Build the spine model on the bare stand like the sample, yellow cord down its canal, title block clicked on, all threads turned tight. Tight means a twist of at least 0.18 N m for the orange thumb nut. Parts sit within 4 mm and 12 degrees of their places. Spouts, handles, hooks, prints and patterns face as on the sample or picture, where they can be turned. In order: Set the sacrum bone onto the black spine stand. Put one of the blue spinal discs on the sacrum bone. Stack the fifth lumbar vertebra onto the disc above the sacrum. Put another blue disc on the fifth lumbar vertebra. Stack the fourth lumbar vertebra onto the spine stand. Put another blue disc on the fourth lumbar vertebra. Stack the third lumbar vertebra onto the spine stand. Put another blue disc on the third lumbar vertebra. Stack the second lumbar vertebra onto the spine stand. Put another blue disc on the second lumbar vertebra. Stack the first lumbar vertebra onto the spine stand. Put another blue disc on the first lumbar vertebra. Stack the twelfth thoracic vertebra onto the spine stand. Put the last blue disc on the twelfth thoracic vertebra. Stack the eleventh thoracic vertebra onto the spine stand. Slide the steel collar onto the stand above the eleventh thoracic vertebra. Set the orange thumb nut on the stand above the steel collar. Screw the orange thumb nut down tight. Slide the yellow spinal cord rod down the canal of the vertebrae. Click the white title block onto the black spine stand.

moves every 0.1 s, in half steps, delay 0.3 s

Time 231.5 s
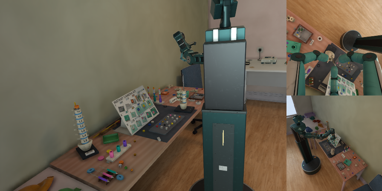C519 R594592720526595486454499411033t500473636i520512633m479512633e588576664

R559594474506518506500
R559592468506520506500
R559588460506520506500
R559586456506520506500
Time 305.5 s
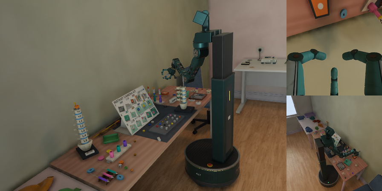C519 R537656844420557518441431457046t500469636i527516636m473516636e597647775

R478526479511468480500
R479524481511468480500
R478526479513470479500
R478524479514470481500
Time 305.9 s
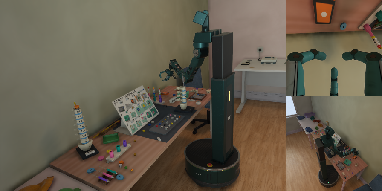C519 R533662839426567506444444439046t500469636i527516636m473516636e594646774

R480526478511470480500
R480526478511470480500
R479526481513470479500
R478524479513468479500
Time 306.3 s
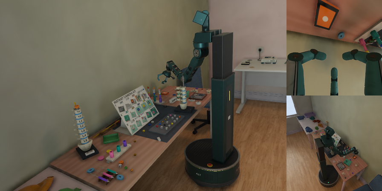C519 R529668834436577497453458422046t500469636i527516636m473516636e590646773

R477524477511468480500
R477526477511470480500
R478526479512470482500
R478526479514468481500
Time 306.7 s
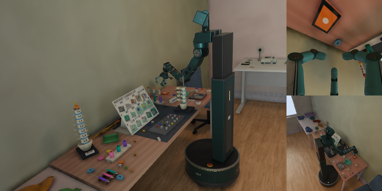C519 R525673830448585492464470412046t500469636i527516636m473516636e586645772

R478526479513468479500
R477526477511470480500
R477526477511470480500
R479526476511470480500
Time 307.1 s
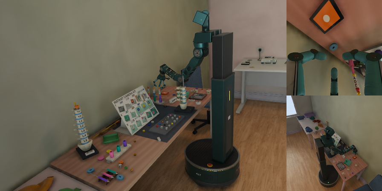C519 R521679825465593490485483403046t500469636i527516636m473516636e581644769

R480526478513470479500
R478526479514470481500
R478524479512470482500
R488516486506480489500
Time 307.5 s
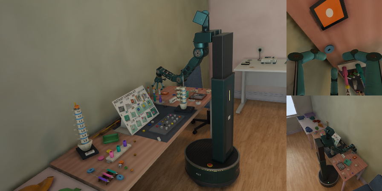C519 R516685820481598491505492400046t500469636i527516636m473516636e577643766

R495506493
hold
hold
hold
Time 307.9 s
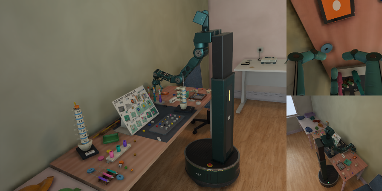C519 R513689817493600496521497402046t500469636i527516636m473516636e573642763

R498502496503498497500
R496506495504494494500
R493508494504490494500
R492508492504490494500
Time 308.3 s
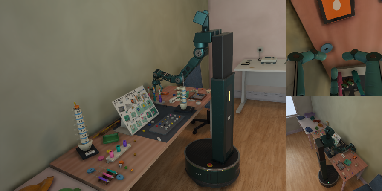C519 R513689817493600496521497402046t500469636i527516636m473516636e573643763

R492508492504490494500
R492508492504490494500
R494506496503492497500
R497502497
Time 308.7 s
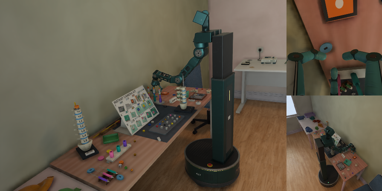C519 R512690816497600499527499404046t500469636i527516636m473516636e572642762

hold
hold
hold
R501500502
R502502506
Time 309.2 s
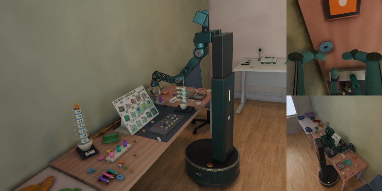C519 R511691815500600500532500405046t500469636i527516636m473516636e571642761

R502504510
R503504512
R503504512
R503504512
R503504512
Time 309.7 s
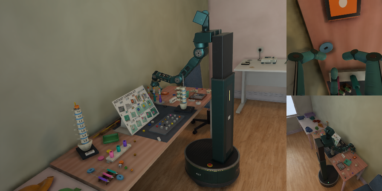C519 R512692816500600500531500405046t500469636i527516636m473516636e571642762

R502504510
R502504510
R502504510
R502506510
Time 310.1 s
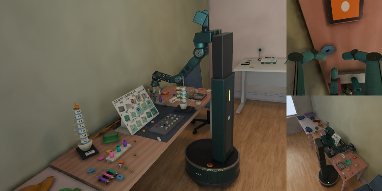C519 R512693818500600500532500405046t500469636i527516636m473516636e571641763

R501508508
R500510506
R502510504
R502510504
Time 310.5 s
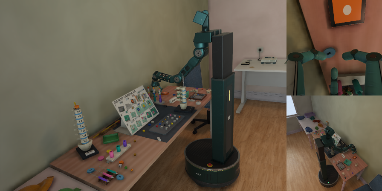C519 R513694820500600500532500405046t500469636i527516636m473516636e571640764

R502510504
R502512504
R502512504
R500512504
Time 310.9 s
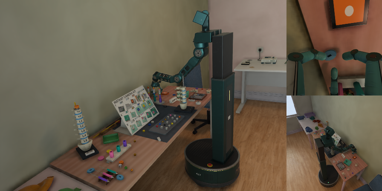C519 R513695821500600500532500405046t500469636i527516636m473516636e571640765

R499510503
R500510500
R500512500
R500514500
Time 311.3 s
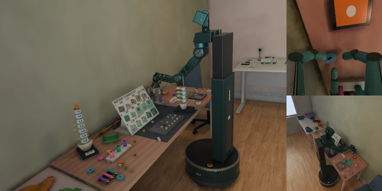C519 R513698822500600500532500405046t500469636i527516636m473516636e571640765

R500512500
R500512500
R500512500
R500510500
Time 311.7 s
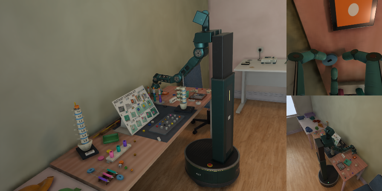C519 R513701822500600500532500405046t500469636i527516636m473516636e571640766

R502506499
hold
hold
hold
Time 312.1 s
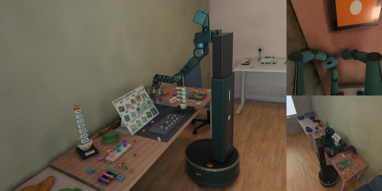C519 R513703822500600500532500405046t500469636i527516636m473516636e571639766

R500502500t500504500i496498500m504498500
hold
R498502501t500505500i496498500m504498500
Rt500499500m500500501
Rt500502499i498499499m503498499
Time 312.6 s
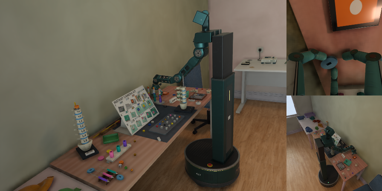C519 R513704822500600500531500405042t500471636i526515636m475515636e571640766

Rt500504498i495497497m507496497
Rt500506497i493496496m508495495
Ri495497497
Rt500507497i496498498m509495495
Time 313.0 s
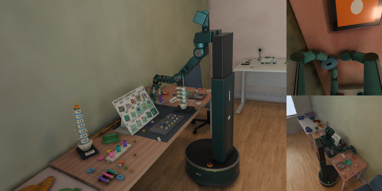C519 R513704822500600500532500405039t500472636i522513636m476514637e571639766

hold
Ri499499500
hold
R502498499
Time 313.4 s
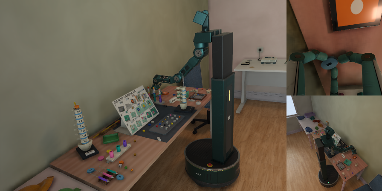C519 R513704822500600500532500405034t500472636i517510633m476514637e571639766

R502486499
R500476500
R500478500
hold
hold
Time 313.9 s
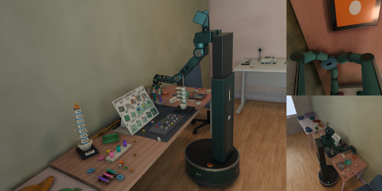C519 R513702822499600500531500405033t500472637i516509632m476514637e571640765

hold
Rt500507496i497498501
Ri505503503
Ri505503503
Ri505503503
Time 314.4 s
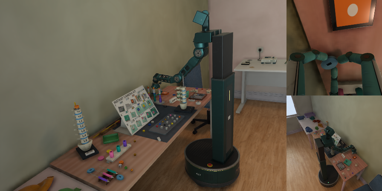C519 R513700822500600500532500405033t500472637i515509633m476514637e571640765

Ri505503503
Ri505503503
Ri505503502
Ri505503502
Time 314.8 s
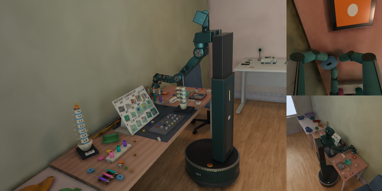C519 R513700822500600500531500405036t500472637i520511636m476514637e571640765

hold
hold
hold
R501478502500502500500
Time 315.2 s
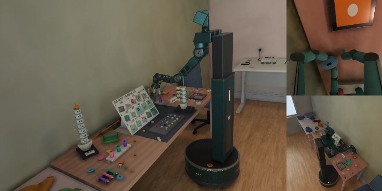C519 R513700822500600500531500405041t500472637i526515639m476514637e571640765

R501458502498504501500
R500444500494510507500
R501444497490518513500
R502450499487524516500
R502458499484526519500
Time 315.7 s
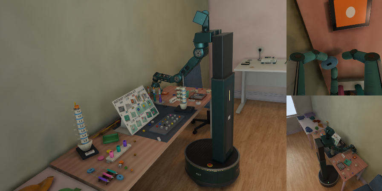C519 R513696822499600500530500405042t500472636i527516639m476514637e571640766

R502464499484526519500
R502466495484526519500
R500466496485528521500
R501466497485528521500
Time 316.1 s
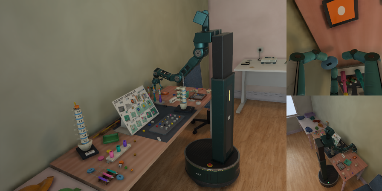C519 R513685822487599492516494401042t500472636i527516639m476514637e573640767

R501466497484528519500
R503466497484526519500
R503466497485526521500
R503468497485526521500
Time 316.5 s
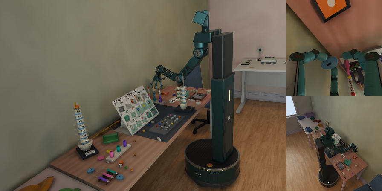C519 R513678821471595486498485401042t500472636i527516639m476514637e575641769

R500466496485528521500
R500466496484528519500
R502468495484526519500
R502468495485526521500
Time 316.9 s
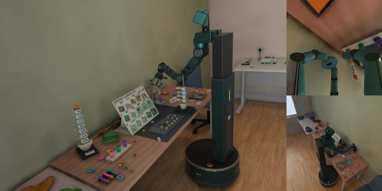C519 R513671820454587484482473405042t500472636i527516639m476514637e579642770

R502466495485526521500
R500466496485526521500
R500468496482526520500
R500468496482526520500
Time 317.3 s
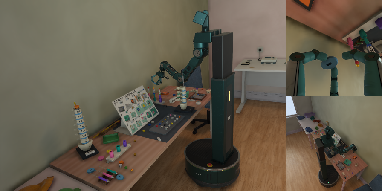C519 R512664819438577485469459414042t500472636i527516639m476514637e581644770

R502466495485528521500
R502466495485528521500
R502468495485526521500
R500468496484526519500
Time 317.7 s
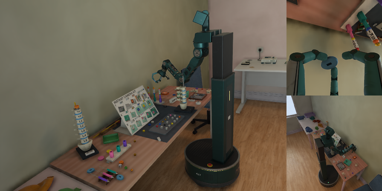C519 R512657818425566490461445426042t500472636i527516639m476514637e584646769

R500468494484526519500
R500466494485526521500
R500466494485526521500
R500466494485528521500
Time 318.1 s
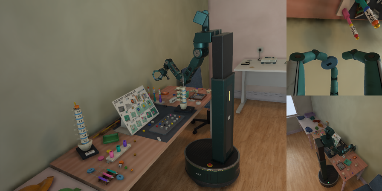C519 R512649818415553500457431441042t500472636i527516639m476514637e587648767

R500468494485528521500
R500468494485526521500
R500466494485526521500
R500466494484526519500
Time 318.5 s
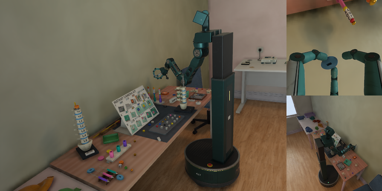C519 R512642817409540513458419458042t500472636i527516639m476514637e588649765

R500468494484526519500
R498466494485526521500
R498466494487528521500
R498466494487528521500
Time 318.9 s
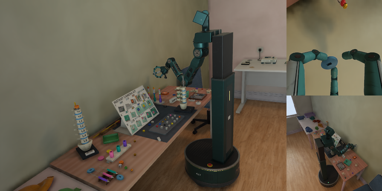C519 R512635816408529527464410475042t500472636i527516639m476514637e588651763

R500468494485526521500
R499466492485526521500
R498466494485528521500
R498466494485528521500
